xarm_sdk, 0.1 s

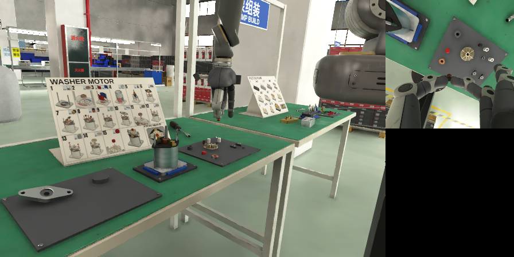R 452 -200 145, 1 0 -100, 14 -99 0, 4, tips 0 -16 158, 30 106 171, 0 12 160, -30 97 175. Base. Camera 184 688 328, 37 -90 -24, -92 -39 5
arm.set_servo_cartesian([452.0, -199.5, 145.4, -179.9, -0.5, 8.0])
arm.set_gripper_position(23)
arm.move_thumb(0.0, -15.7, 158.2)
arm.move_index(30.3, 106.1, 171.0)
arm.move_middle(0.0, 11.7, 160.4)
arm.move_ring(-30.3, 97.4, 174.8)
base.move(0.0, 0.0, 0.0)

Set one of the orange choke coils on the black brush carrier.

arm.set_servo_cartesian([464.7, -177.6, 181.4, -179.7, -0.4, 17.0])
arm.set_gripper_position(0)
arm.move_thumb(0.0, -7.2, 152.7)
arm.move_index(30.3, 100.7, 173.9)
arm.move_middle(0.0, -1.8, 152.8)
arm.move_ring(-30.3, 95.5, 176.1)
